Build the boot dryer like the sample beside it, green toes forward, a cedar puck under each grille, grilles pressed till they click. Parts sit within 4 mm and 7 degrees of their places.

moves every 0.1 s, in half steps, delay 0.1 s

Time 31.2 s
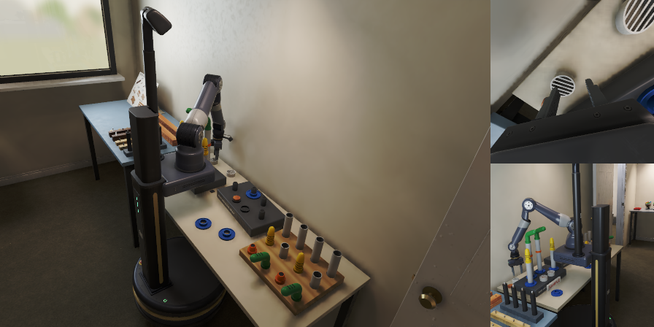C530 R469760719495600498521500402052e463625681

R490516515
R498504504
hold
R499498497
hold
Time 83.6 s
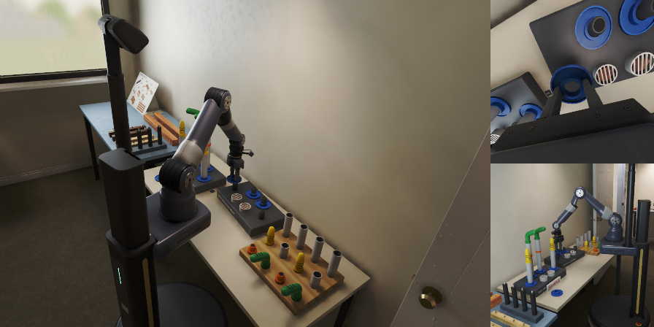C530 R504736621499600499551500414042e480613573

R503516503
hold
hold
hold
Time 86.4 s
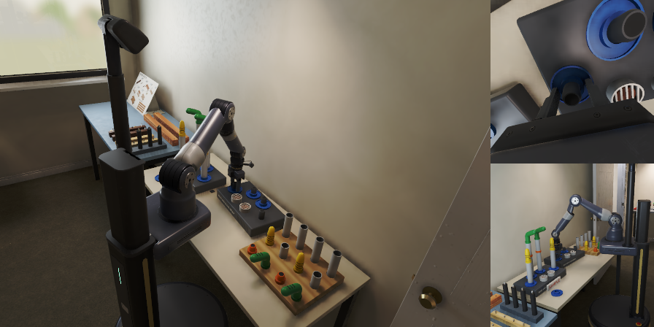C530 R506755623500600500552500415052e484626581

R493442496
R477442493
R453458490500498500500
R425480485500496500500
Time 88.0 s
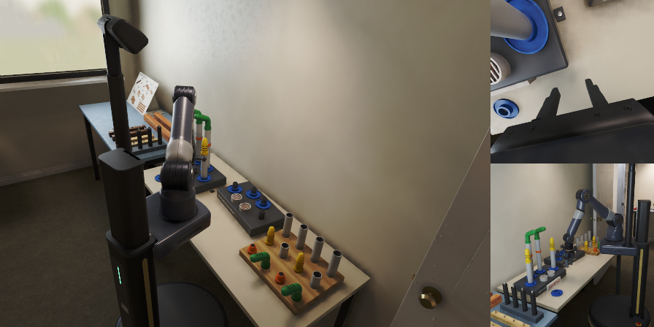C530 R439750620503600501560500420052e441616583

R420516558503496500500
R423516566503494500500
R427514571
R430514574500496500500
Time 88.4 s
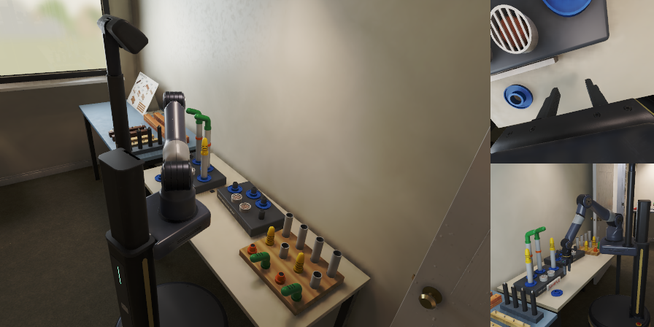C530 R421754633503600502563500422052e429624586

R431514575501496498500
R432516574503496500500
R434518572502496501500
R439520566502496501500
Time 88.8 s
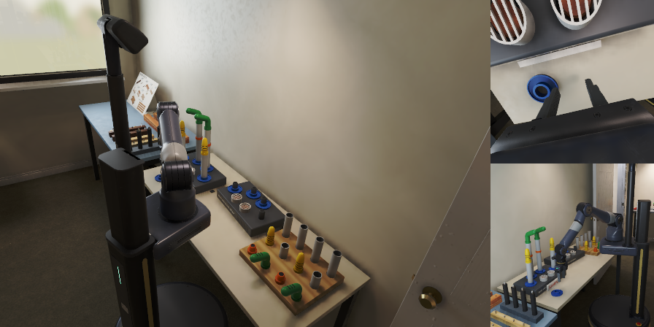C530 R405757649504600503565500424052e421639591

R447524557503496500500
R463526542
R478522526
R489510512
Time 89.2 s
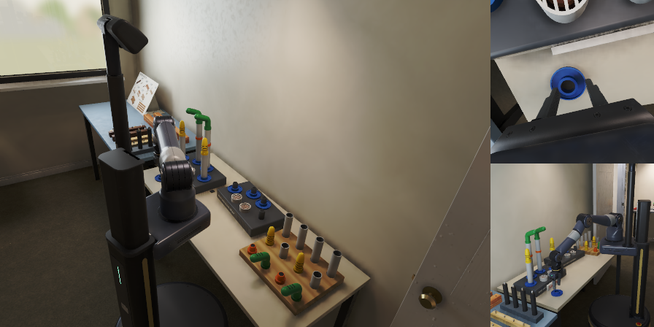C530 R394763662504600503567499426052e416657594

R497502503
hold
hold
R497498492500498500505
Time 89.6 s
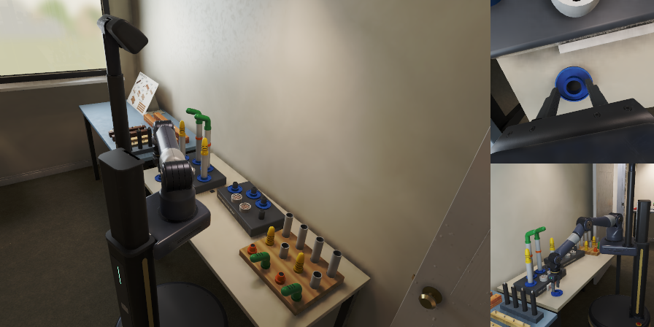C530 R393765664504600503567500426052e415662594

R492500485
R494512489
R498526496
R501528498
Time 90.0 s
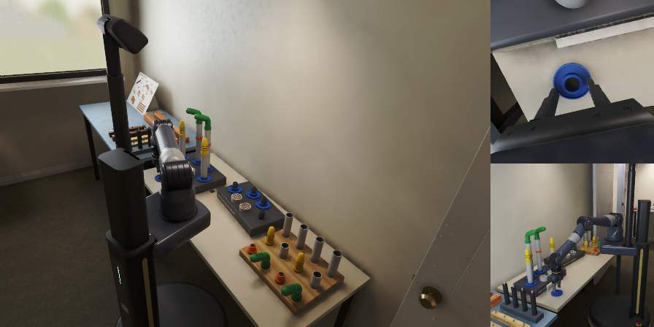C530 R391766662504600503567500426057e415661594

R503520500
R503510500
hold
hold
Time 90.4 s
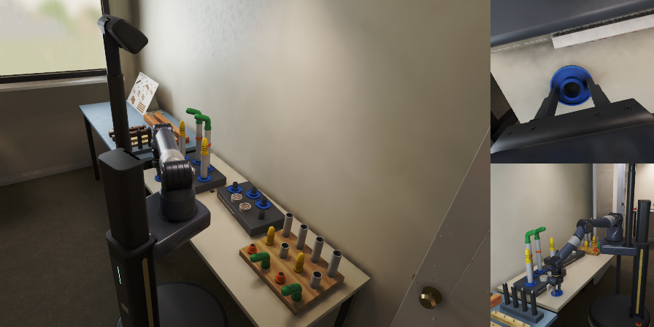C530 R391771662504600503567500426057e415666594

R500500497500500500478
hold
hold
hold
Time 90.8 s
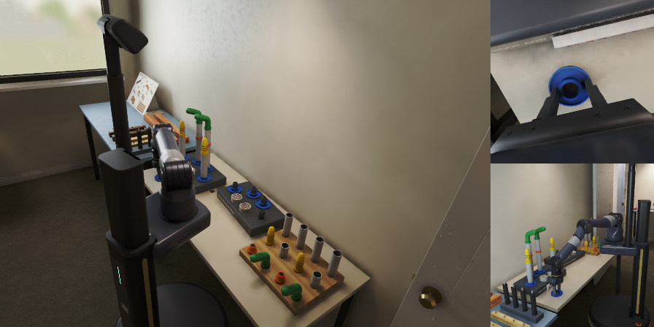C530 R391771662504600503567500426045e415666594

hold
R509486489
R521464473502502501492
R537452452
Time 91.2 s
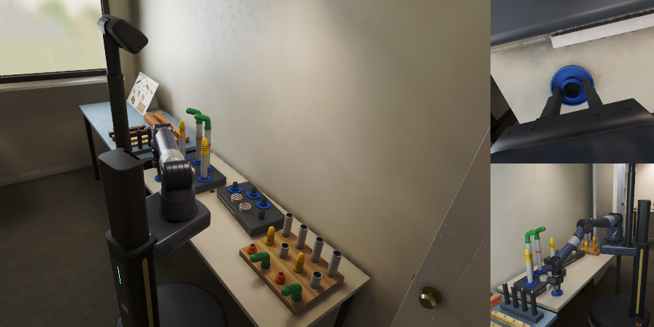C530 R392770661504600503567499426042e415664594

R552458429500502500500
R563468414498504499500
R567476409498504499500
R568480411
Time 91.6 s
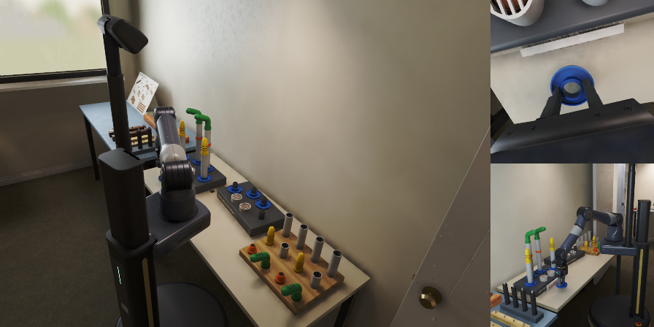C530 R402762648503600504566501425041e419641591

R568480408498502499500
R568480408498504499500
R567482409500504500500
R567482412500504500500
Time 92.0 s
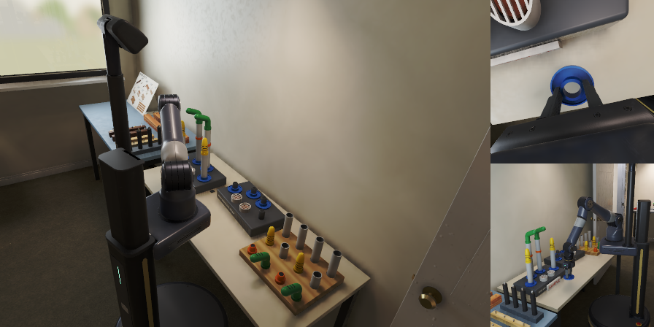C530 R417758628504600504564500423041e425625586

R565482411
R567482412497504500500
R568482413
R573480417500504500500
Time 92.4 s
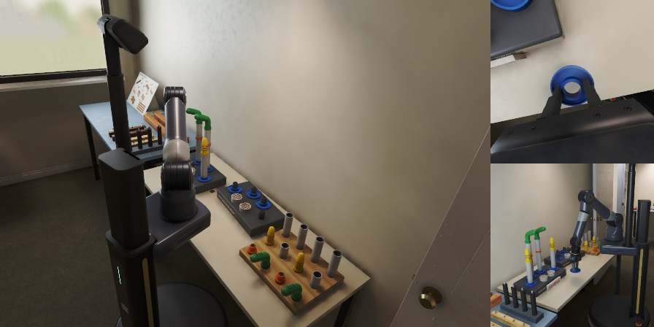C530 R431754609504600504562501422041e433615581

R576480423
R583480430498502499500
R587482438498504499500
R594482444
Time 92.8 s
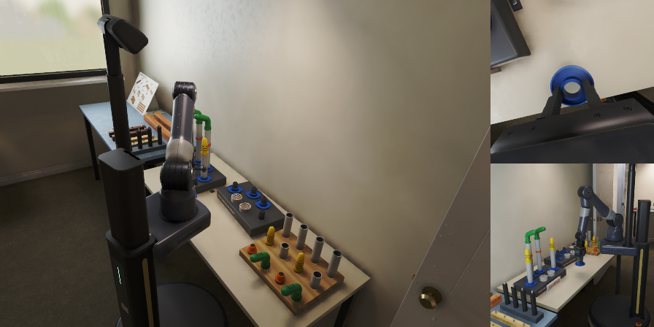C530 R448750592504600504560501420041e446608577

R598482453500502500500
R601480461500504500500
R602480469
R603482474498504499500
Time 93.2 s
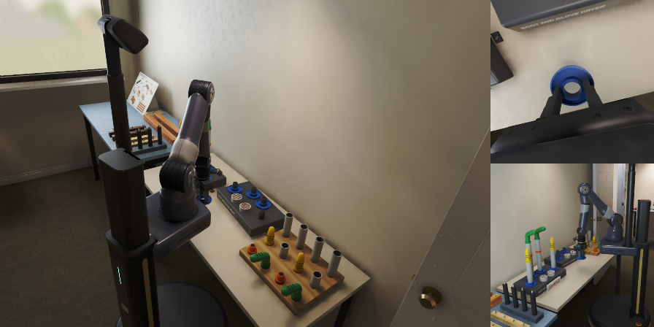C530 R469746581503600504558501419041e465604571

R606482476
R609482476500504500500
R609484476
R608484478498502499500
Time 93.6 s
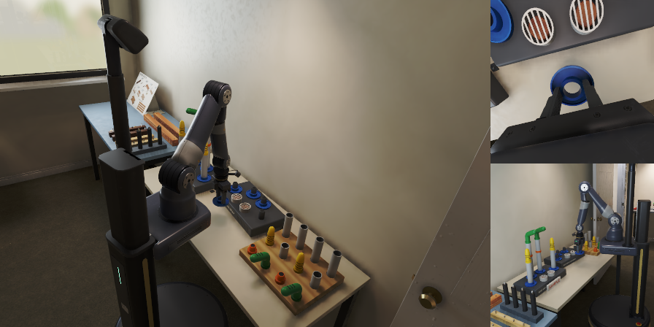C530 R492743574503600503556501417041e481601560

R606482479498504499500
R606482479
R608484478501502498500
R603490476501504498500
